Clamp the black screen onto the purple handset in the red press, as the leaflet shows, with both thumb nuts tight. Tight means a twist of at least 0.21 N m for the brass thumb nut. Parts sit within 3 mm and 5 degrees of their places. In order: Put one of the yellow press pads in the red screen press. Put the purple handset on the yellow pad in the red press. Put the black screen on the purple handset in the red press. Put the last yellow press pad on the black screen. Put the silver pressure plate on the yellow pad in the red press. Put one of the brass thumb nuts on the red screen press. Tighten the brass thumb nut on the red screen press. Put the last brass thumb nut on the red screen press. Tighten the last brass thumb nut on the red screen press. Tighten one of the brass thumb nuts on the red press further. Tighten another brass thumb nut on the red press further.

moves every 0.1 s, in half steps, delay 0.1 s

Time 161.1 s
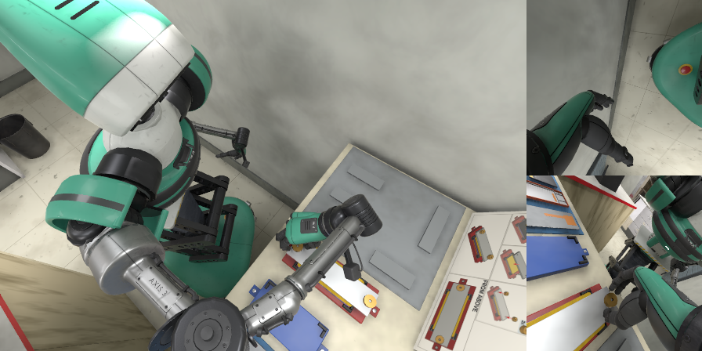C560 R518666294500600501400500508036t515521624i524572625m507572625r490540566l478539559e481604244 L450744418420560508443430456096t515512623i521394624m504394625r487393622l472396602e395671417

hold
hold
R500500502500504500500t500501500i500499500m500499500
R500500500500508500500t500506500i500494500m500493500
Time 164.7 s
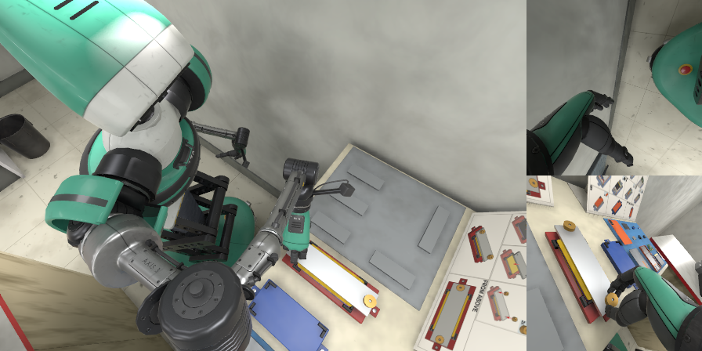C560 R518666294501600500486500401020t515529624i524563625m506564625r490543556l478542551e482588252 L450744418420560508443430456096t515512623i521394624m504394625r487393622l472396602e395671416

R500500500500466502500t501507499i499497499m500497499
R500500500500432502500t499500500i500499500m500501500e477482478
R500500500500404500500t499499500i501500500
R500500500500390500500t499499500i500501500m500502500
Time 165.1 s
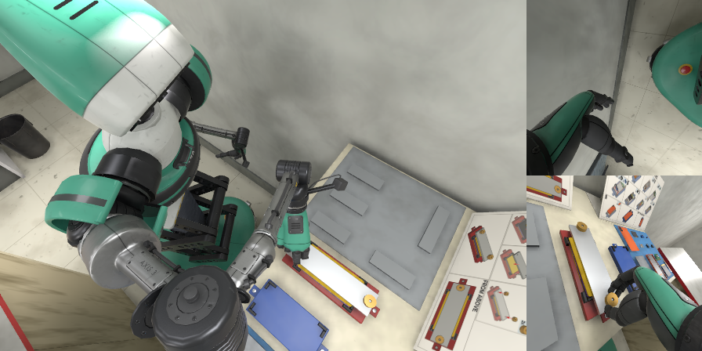C560 R518666294500600500520500402022t515528624i524565626m506565625r490543556l478542551e478585248 L450744418420560508443430456096t515512623i521394624m504394625r487393622l472396602e395670416

R500500500500388500500t500498500i500502500m500502500e435496430
R500500500500386500500t500497500i500504500m500504500
R498500502502386500500t500494500i500507500m500505500r500498504l500499504e406548405
R496500499502386500500m500504500r500499504l500499503e394576405
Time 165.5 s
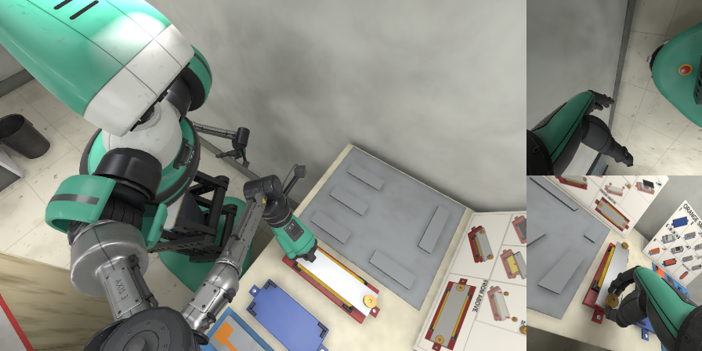C560 R518667295500600500584500446029t515525624i524568625m506569625r490543556l478542551e463589232 L450744418420560508443430456096t515512623i521394624m504394625r487393622l472396602e395670416

R497500495500388500500t500497500r500498507l501498506
R498500498500394498500l500499503
R500498500502402500500r500499504l500500503
R500500500502408500500r500500502l500500502
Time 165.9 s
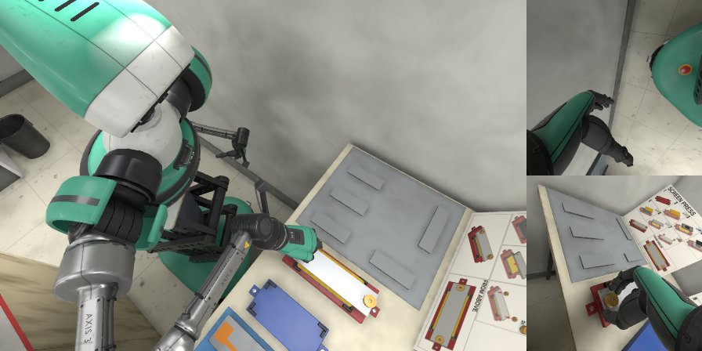C560 R517666295500600499598500521036t514521624i524572625m506572625r490540563l478539557e444600220 L450744418420560508443430456096t515512623i521394624m504394625r487393622l472396602e395671416

R502500498502414500500t501501500r500500502l501499502
R503500496504418501500r500500502l501500501
R501500496504418501500l501500501e510516500
R500498500502416500500
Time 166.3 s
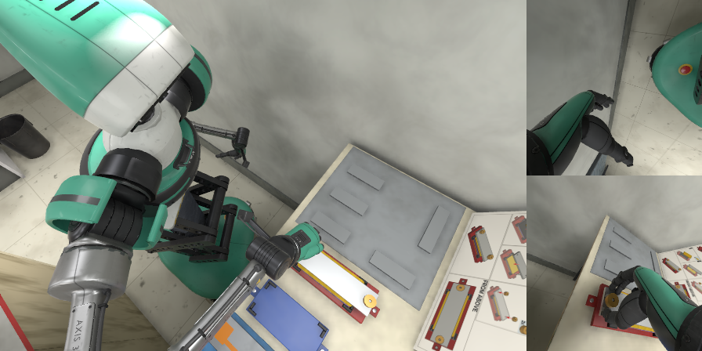C560 R517666294500600499568500573036t515521624i524572625m506572625r490540566l479539559e442603219 L450744418420560508443430456096t515512623i521394624m504394625r487393622l472396602e395671417

R500498500502410502500
R502498500502400502500
R500500500502390502500
R500500502502386502500e590498543
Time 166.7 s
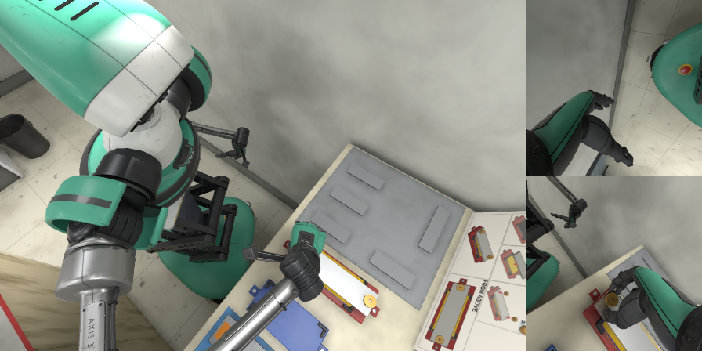C560 R518666294501600499508501600036t515521624i524572625m506572625r490540566l479539559e453605223 L450744418420560508443430456096t515512623i521394624m504394625r487393622l472396602e395671417

R500498502502386502500
R500498502500386502500e589496560
R500500502500386502500
R500498502500386502500e578496568
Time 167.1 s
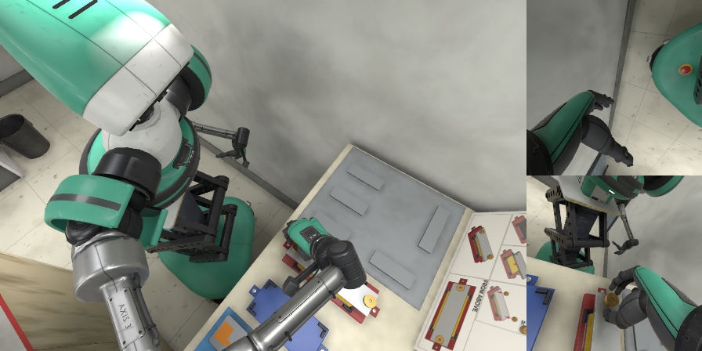C560 R518666294501600500434501575036t515521624i524572625m506572625r490540566l479539559e471604234 L450744418420560508443430456096t515512623i521394624m504394625r487393622l472396602e395670416

R500500500497386504500
R500498500498386502500e556490564
R500498502498400502500
R500498502498440502500
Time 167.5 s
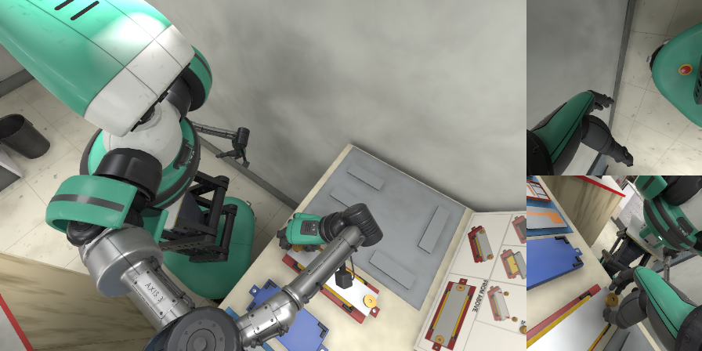C560 R518666294500600501400500505036t515521624i524572625m506572625r490540566l479539559e482603245 L450744418420560508443430456096t515512623i521394624m504394625r487393622l472396602e395670416

R498498500498478502500
R500498498
hold
Rt500504500i500496500m500496500
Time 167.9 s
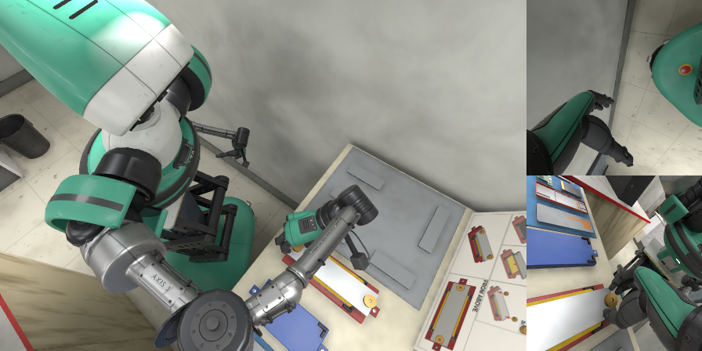C560 R518666294500600500401500487036t515521624i524572625m506572625r490540566l479539559e483603247 L450744418420560508443430456096t515512623i521394624m504394625r487393622l472396602e395670416

R498500500498504500500t500505500i500495500m500495500
R498500500500510500500t500505500i500495500
R500500498500520500500t500504500i500495500m500495500
R500500498500534500500t500504500i500495500m500495500e488496486
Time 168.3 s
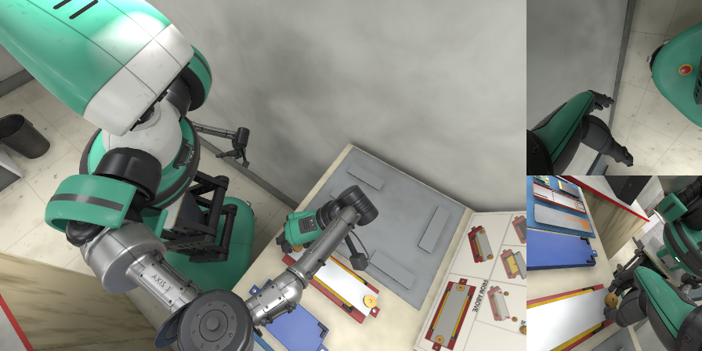C560 R518666294500600500400500492026t515526624i524567625m506567625r490540566l479539559e482603246 L450744418420560508443430456096t515512623i521394624m504394625r487393622l472396602e395670416

R500500500500558500500t500504499i499498499m500499499
R498500500500578500500t502515496i499494498m500495498r500501498l500500498
R498500500500596500500t503525491i498490496m500490495r500500497e454508448
R498500498500606500500t504527490i498488496m500488495r500500497l501500497
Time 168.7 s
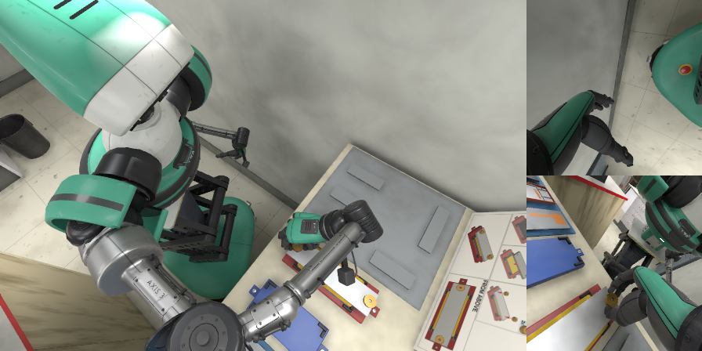C560 R518666294500600500407500536021t514528624i524564625m506565625r490540565l479539558e476604239 L450744418420560508443430456096t515512623i521394624m504394625r487393622l472396602e395670416

R498498500500612498500t504528490i498487496m500487495r500500497e426500435
R498498500500614498500r500500497l501500498
R498498500502614498500t505526490r500500497l500500498e409496440
R498500500502612498500t506524491i498489496m499488495r500500497l500500498
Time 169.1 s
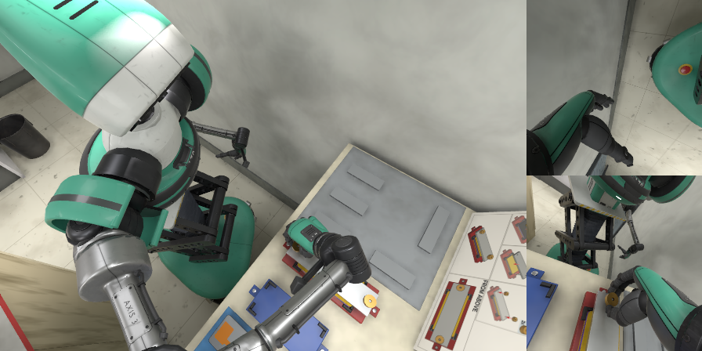C560 R518667294500600499460501592019t513530624i524563625m507565625r490540561l479539556e461604227 L450744418420560508443430456096t515512623i521394624m504394625r487393622l472396602e395670416

R500500500500612498500t506522493i498490497m499489496l500500498
R500500502500610500500t506520493i498491497r500501497l500501498
R500500502500600498500m499490496l500501498e437498477
R500500502500588498500t504519494
